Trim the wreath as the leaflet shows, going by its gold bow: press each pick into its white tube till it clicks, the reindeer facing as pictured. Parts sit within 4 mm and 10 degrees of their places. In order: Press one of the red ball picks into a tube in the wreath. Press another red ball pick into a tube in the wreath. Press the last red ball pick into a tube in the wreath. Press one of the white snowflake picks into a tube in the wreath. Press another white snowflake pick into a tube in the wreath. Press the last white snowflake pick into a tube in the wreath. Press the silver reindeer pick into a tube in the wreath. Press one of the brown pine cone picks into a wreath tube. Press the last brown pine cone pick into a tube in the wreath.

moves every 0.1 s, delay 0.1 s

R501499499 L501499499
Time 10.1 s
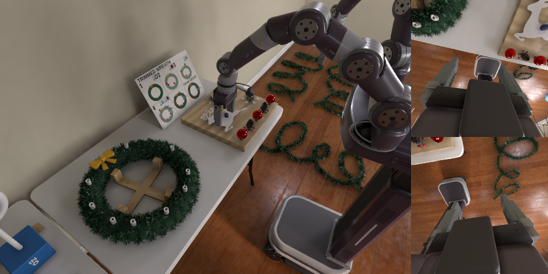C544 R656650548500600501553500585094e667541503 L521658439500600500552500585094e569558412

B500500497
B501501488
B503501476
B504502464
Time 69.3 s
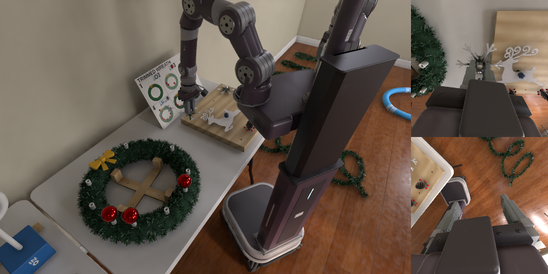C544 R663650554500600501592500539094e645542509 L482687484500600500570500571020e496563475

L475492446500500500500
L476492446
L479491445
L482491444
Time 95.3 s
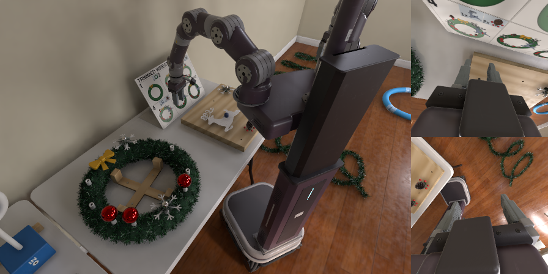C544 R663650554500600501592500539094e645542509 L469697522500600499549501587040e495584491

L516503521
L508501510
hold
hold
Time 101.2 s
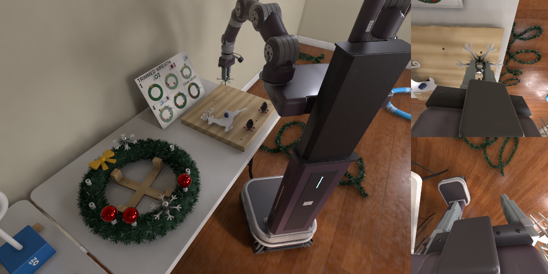C544 R721650549500600501599500512094e692542510 L534694580500600500568500573020e549585537

L477458494499488500500
L478460495499489501500
L483469495499492501500
L489479497
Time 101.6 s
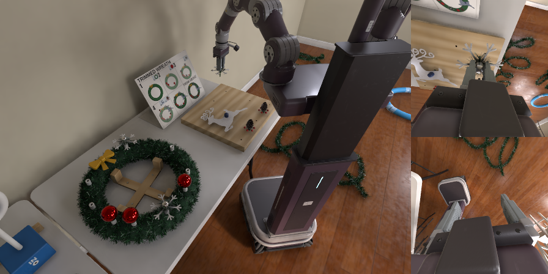C544 R721650549500600501599500512094e692542510 L525678578500600500555500583020e545574532

L494490498500498500500
hold
L500499499500500500500
hold
hold
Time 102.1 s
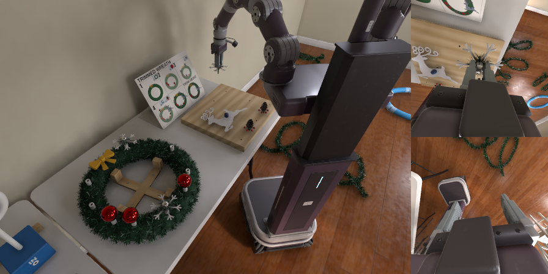C544 R721650549500600501599500512094e692542510 L523674578500600499553501585020e544570531

B498504504
B495511512
B491519521
B487527529
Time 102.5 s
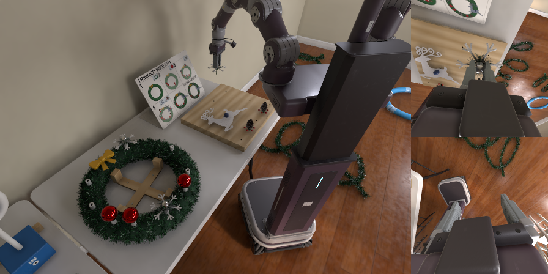C544 R717651550500600500599500514094e689542510 L518674574499600499551501586020e541570528

B483534538
B480541546
B476547552
B473553558
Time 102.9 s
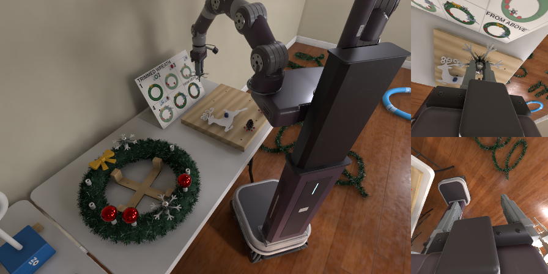C544 R691650550500600501597500526094e671542508 L491674552499600499541501591020e521570511

B471557563
B469560568
B467562570
B466564572
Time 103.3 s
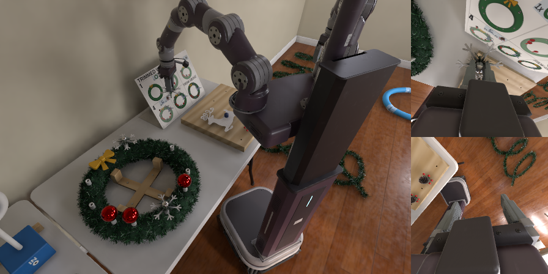C544 R650650546500600501590500543094e639542501 L453674510500600499523501597020e492570477

B466565572
B466564572
B467563571
B468561568
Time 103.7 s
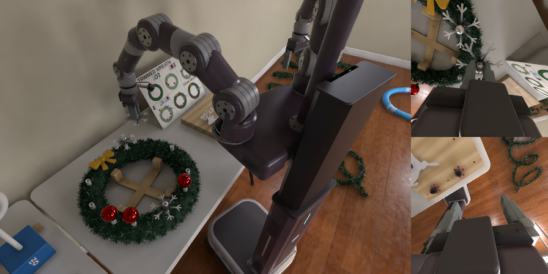C544 R606650531500600501579499561094e606542485 L422674455500600499503501600020e466570431

B470557564
B473552558
B476547553
B479541546
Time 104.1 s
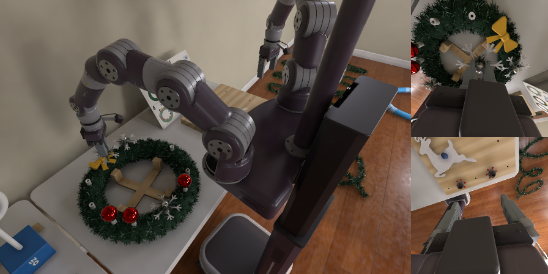C544 R572650511500600501567499574094e578542466 L404674403500600500485500599020e452570386

B482535539
B487528531
B491521523
B494512514
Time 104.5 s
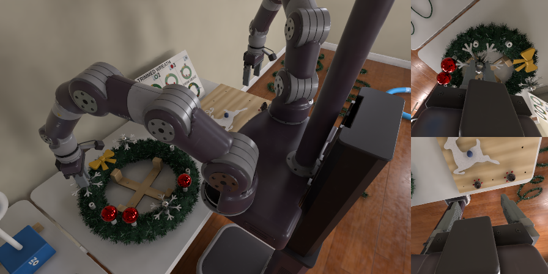C544 R554650497500600501558499581094e564542451 L398674371500600500474500597020e447571357

hold
hold
hold
hold
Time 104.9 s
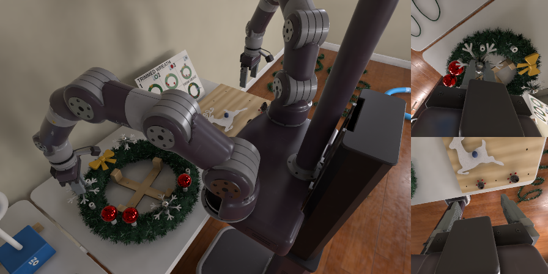C544 R551650495500600501557500582094e561542448 L398674367500600499473501596020e447571351

hold
L497514500
L495527502
L496528503
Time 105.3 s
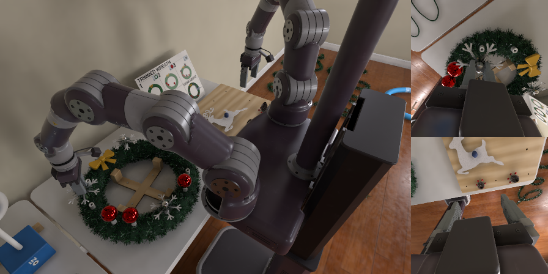C544 R552650495500600501557500582094e561542448 L397678368501600499473501596020e446572352

L498521502
L500516500
L501514499
L500511498
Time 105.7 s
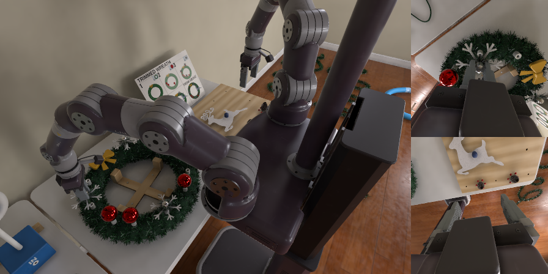C544 R551650495500600501557500582094e561542448 L396688368500600499473501596020e443582353

L499508498
L500504498
L503503498
L504503499
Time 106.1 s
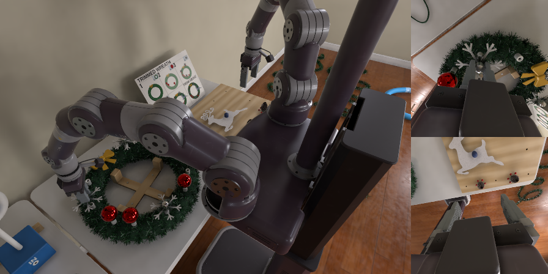C544 R552650495500600501557500582094e561542448 L396689368500600499473500596020e443584353

L504504501
L502503502
L500502501
L498500499
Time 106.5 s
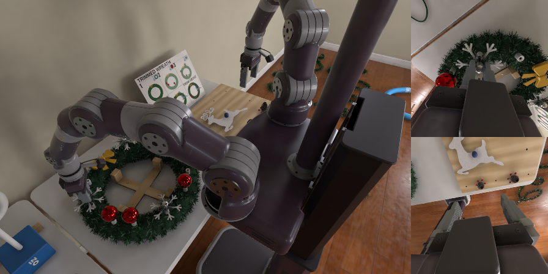C544 R551650495500600501557500582094e561542448 L396691369500600499473501596020e443584353

L498500497
L500501497
L502502498
hold
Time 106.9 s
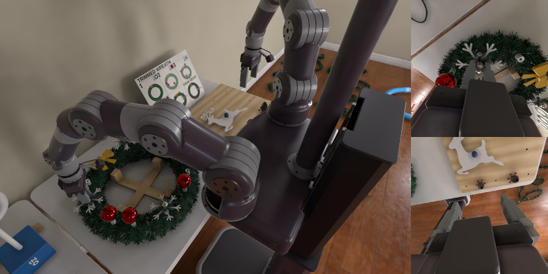C544 R551650495500600501557500582094e561542448 L396691368500600500473501596020e443585353

hold
hold
L501505500
L501511500
L501513499
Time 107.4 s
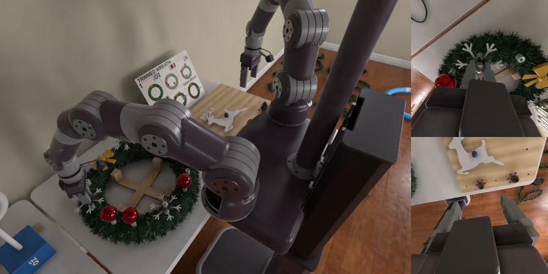C544 R551650495500600501557500582094e561542448 L396692368500600499473501596020e443586353

L501510499
L501507499
L501506499
L501506499
